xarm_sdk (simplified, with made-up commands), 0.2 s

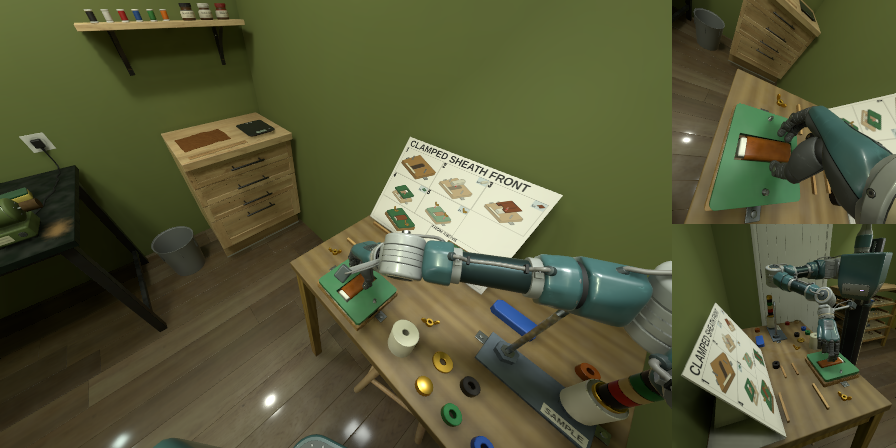R 476 87 850, 0 1 -100, 77 64 1, 39, tips 15 19 124, 24 74 126, 7 72 126, -10 41 66, -22 39 59. Base. Camera 131 26 1354, 68 26 -68, 35 -94 0
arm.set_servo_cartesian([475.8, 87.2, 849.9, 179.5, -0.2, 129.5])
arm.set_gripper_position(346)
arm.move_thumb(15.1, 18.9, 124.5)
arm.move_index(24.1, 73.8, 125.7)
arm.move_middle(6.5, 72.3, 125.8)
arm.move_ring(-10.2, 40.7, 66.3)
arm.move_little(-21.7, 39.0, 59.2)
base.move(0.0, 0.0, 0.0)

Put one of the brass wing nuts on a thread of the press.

arm.set_servo_cartesian([509.3, 125.4, 849.4, 179.6, -0.2, 110.5])
arm.set_gripper_position(224)
arm.move_thumb(15.1, 27.9, 124.5)
arm.move_index(24.1, 67.8, 125.7)
arm.move_middle(6.5, 66.3, 125.8)
arm.move_little(-21.5, 38.9, 58.9)
base.move(0.1, 0.1, 0.0)
